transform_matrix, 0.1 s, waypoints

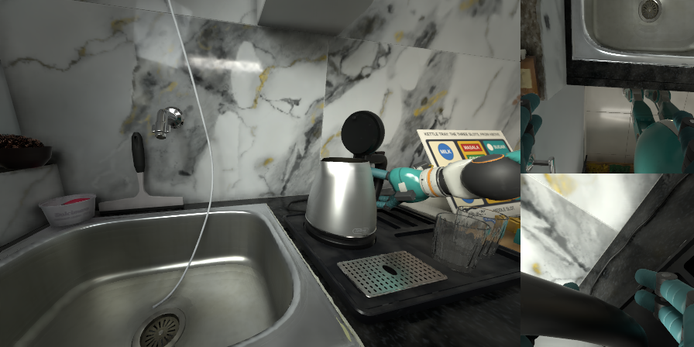R 596 -415 97, 92 16 -35, -18 -61 -77, 55, tips 0 -37 145, 12 35 146, -12 35 146. L 303 318 358, 0 0 -100, 0 -100 0, 126, tips 0 75 145, 12 -74 147, -12 -74 147. Base. Head -13 12. Camera 199 -21 243, 95 -22 -21, -22 -97 0
right matrix: 0.335 -0.183 0.924 0.596 -0.776 -0.610 0.160 -0.415 0.535 -0.771 -0.347 0.097; gripper: 0.055; thumb: 0.000 -0.037 0.145; index: 0.012 0.035 0.146; middle: -0.012 0.035 0.146
left matrix: 1.000 -0.001 0.000 0.303 -0.001 -1.000 0.004 0.318 0.000 -0.004 -1.000 0.358; gripper: 0.126; thumb: 0.000 0.075 0.145; index: 0.012 -0.074 0.147; middle: -0.012 -0.074 0.147
base: 0.000 0.000 0.000
head: -0.226 0.211

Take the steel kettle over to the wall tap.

right matrix: 0.335 -0.183 0.924 0.596 -0.776 -0.611 0.161 -0.416 0.535 -0.771 -0.347 0.098; gripper: 0.044; thumb: 0.000 -0.029 0.145; index: 0.012 0.027 0.146; middle: -0.012 0.027 0.146
left matrix: 1.000 0.000 0.000 0.304 0.000 -1.000 0.000 0.319 0.000 0.000 -1.000 0.359
